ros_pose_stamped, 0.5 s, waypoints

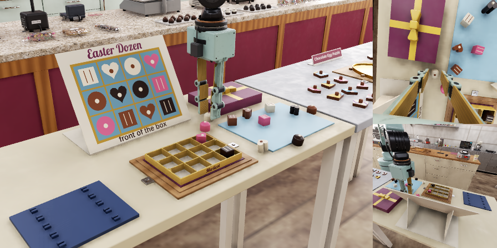R 726 -571 40, 0 0 -100, 1 100 0, 42. Base. Camera 1464 247 503, -56 -71 -42, -78 62 0
pose: {position: {x: 0.7258, y: -0.5715, z: 0.0401}, orientation: {x: 0.003, y: 1.000, z: 0.001, w: 0.001}}
gripper: {position: 0.0423}
base: {forward: 0.0000, left: 0.0000, turn_left: 0.000}

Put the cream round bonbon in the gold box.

pose: {position: {x: 0.7257, y: -0.5715, z: 0.0408}, orientation: {x: 0.003, y: 1.000, z: 0.001, w: 0.001}}
gripper: {position: 0.0284}
base: {forward: 0.0002, left: 0.0001, turn_left: 0.000}
